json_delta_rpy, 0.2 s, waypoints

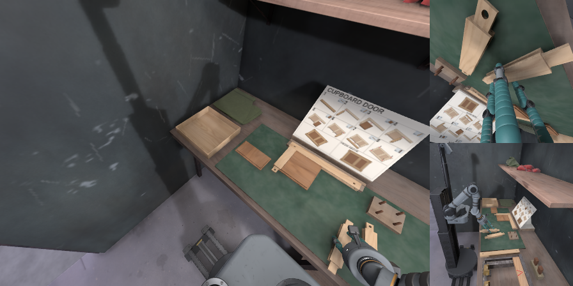R 403 -90 860, 56 3 -83, -83 -4 -56, 49. Base. Camera -7 221 1591, 43 43 -80, 71 -71 0

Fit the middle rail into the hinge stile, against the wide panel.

{"arm": {"position": {"x": 0.5, "y": 0.4, "z": 11.5}, "rotation": {"roll": 0.0, "pitch": 0.0, "yaw": 0.1}, "grip": 0.30}}
